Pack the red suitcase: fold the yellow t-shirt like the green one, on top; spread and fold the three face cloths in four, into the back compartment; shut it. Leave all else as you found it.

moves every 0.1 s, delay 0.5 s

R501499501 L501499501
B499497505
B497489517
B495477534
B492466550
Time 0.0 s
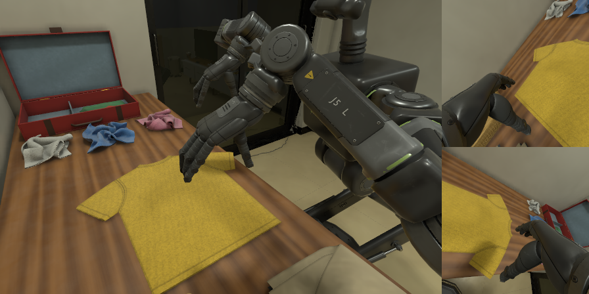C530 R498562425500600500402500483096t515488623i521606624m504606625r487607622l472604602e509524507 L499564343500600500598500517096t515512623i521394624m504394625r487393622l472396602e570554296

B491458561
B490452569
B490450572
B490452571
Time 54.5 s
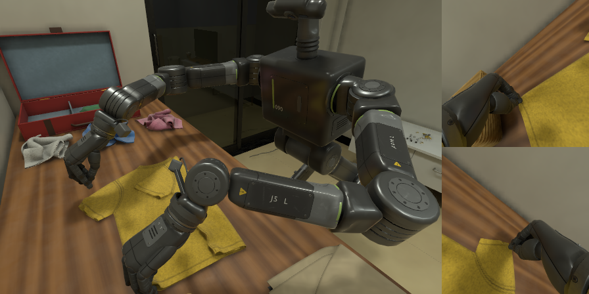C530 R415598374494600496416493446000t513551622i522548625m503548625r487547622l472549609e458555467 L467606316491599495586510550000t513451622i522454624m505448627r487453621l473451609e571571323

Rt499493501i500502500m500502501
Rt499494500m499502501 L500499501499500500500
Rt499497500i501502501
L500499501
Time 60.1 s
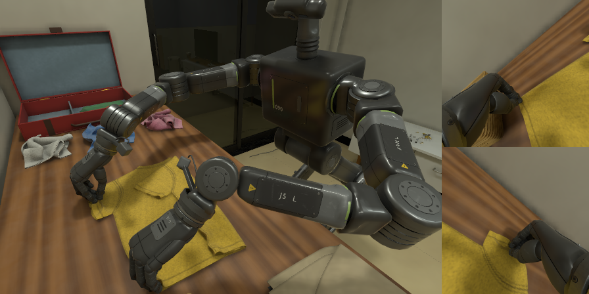C530 R415610374498600499416498446000t515539625i520552626m504549626r488547622l472549609e459562464 L468605317487599492586515549000t513451622i522454624m505448627r487453621l473451609e574571322

R511486507499500502500
R507492505t505526484
Rm500496498
R501499501
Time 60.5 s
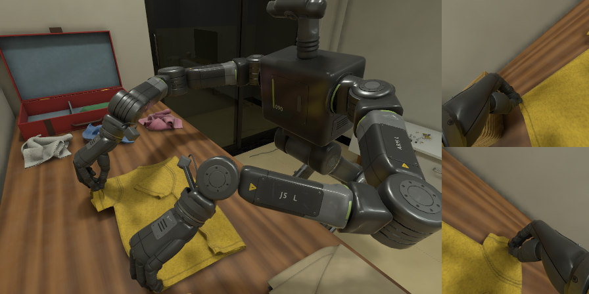C530 R418602376495600496416493446000t517540625i522552626m507551627r488547622l472549609e458558469 L468605317487599492586515549000t513451622i522454624m505448627r487453621l473451609e574571322

Rt501508497i497488496m499507503r500504500l500504500
Rt501512494i497485494m499506502
Rt501511495i497485494
Rt501506497i498487495m499507504
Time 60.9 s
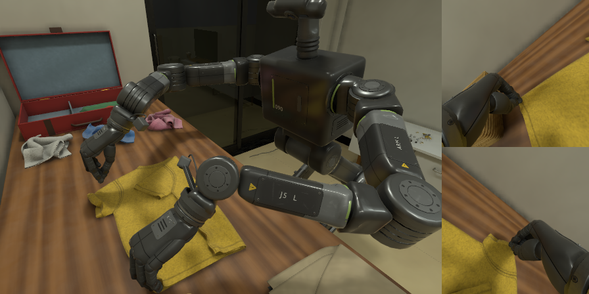C530 R422597378491599495416490446000t516551621i523554626m505540621r488547622l472549609e456555473 L468605317487599492586515549000t513451622i522454624m505448627r487453621l473451609e574571322

Rt501504497i499489496
Rt501500499i499491497m499508505
Rt500495500i499494498m498509505
Rt499494501i499495499m498509506
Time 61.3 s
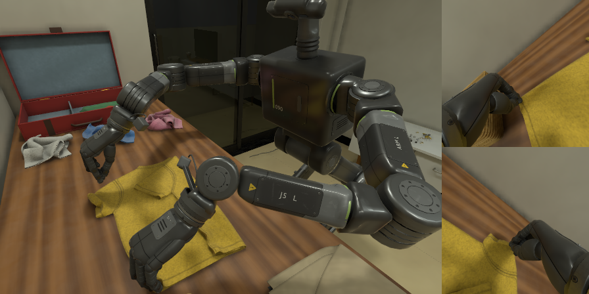C530 R422597378492600495416490446000t515551622i522555627m505540620r488550622l472552609e456555473 L468605317487599492586515549000t513451622i522454624m505448627r487453621l473451609e574571322

hold
Ri500496499
R499499500t498496501i500499500m498508504r499501500l500501501
R497500499500500499500t498487502i501507502m498514504r499509501l498509501
R494502498501500498500t498476502i501517502m498526504r499517500l499516501
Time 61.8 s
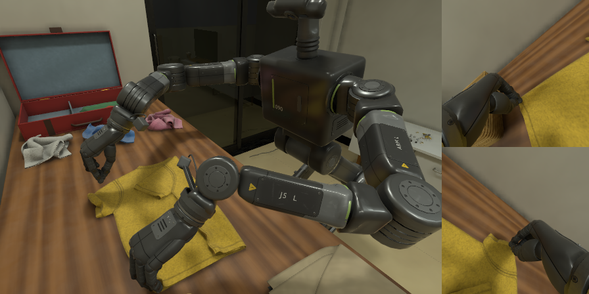C530 R422597378492600495416490446000t515550621i523555627m505540620r488551622l472553609e456555473 L468605317487599492586515549000t513451622i522454624m505448627r487453621l473451609e574571322

R492504496501500497500t498474501i501517500m498524502r500520500l501516500
R491505496502500497500t500482500i500517499m500515500l501512500
R491506495502500497500i498510499m501508499r501508500l501509499
R491507496502500496500t501498500i498506498m502503499l501506499
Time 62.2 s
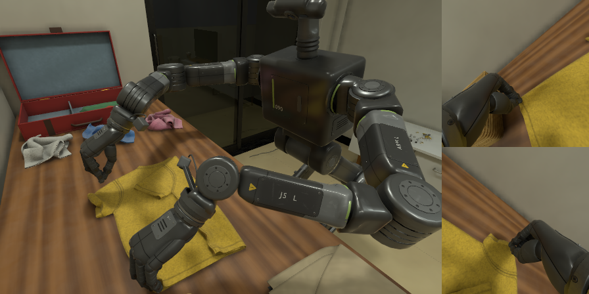C530 R422597378492600495416490446000t515546622i523553627m504544623r488551622l472553609e456555473 L468605317487599492586515549000t513451622i522454624m505448627r487453621l473451609e574571322

R493508497502500496500
R494510498
R496511498501500499500t501501501
R497512499i500499500
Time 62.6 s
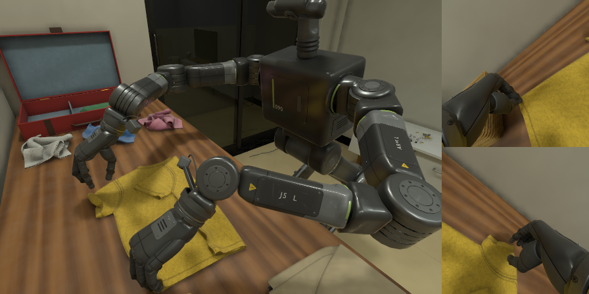C530 R419599376495600497416494446033t513521623i524569628m501570627r487571622l472570610e457556470 L468605317487599492586515549000t513451622i522454624m505448627r487453621l473451609e574571322

R498511500t501501501i499499500m501500500
R499511500
R500508500
R501507501
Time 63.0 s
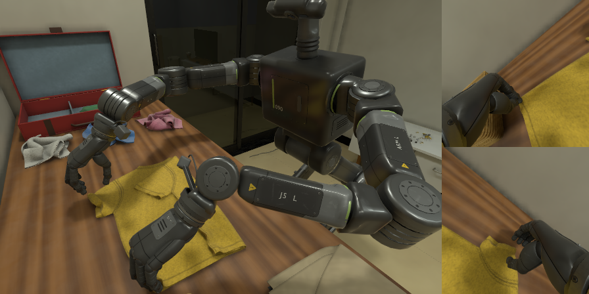C530 R416602375500600500416500446040t514519623i522574626m503573626r488574622l473576609e459557465 L468605317487599492586515549000t513451622i522454624m505448627r487453621l473451609e574571322

R501507501
R501508502
R500508501
R500507501
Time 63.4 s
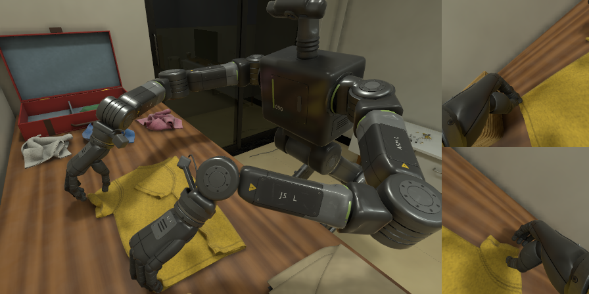C530 R414607374500600500416500446038t515520624i521574626m504573626r488574622l473576609e460559464 L468605317487599492586515549000t513451622i522454624m505448627r487453621l473451609e574571322

R500506501
R501505502
hold
hold
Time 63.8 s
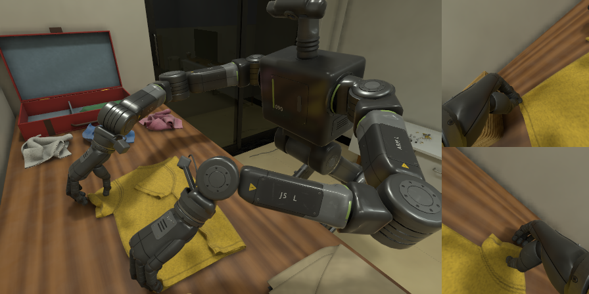C530 R415610374500600500416500446038t515520624i521574626m504573626r488574622l473576609e460560463 L468605317487599492586515549000t513451622i522454624m505448627r487453621l473451609e574571322

hold
Rt500502500i500496500m500497500r500497500l500497500
R502501502t500505500i500493500m500494500r500494500l500494500
hold
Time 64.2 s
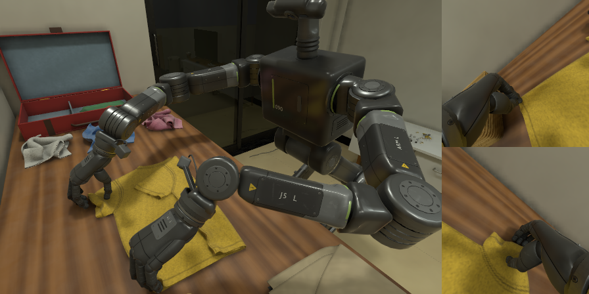C530 R415613374500600500416500446038t515520624i521574626m504573626r488574622l473576609e460562463 L468605317487599492586515549000t513451622i522454624m505448627r487453621l473451609e574571322

R502501503i500493500m500494500r500494500l500495500
R502501503t500505500i500493500m500494500r500494500l500495500
R503501503i500493500m500494500r500494500
R503501503t500505500i500493500m500494500r500494500l500495500
Rt500505500i500493500m500494500r500494499l500496500
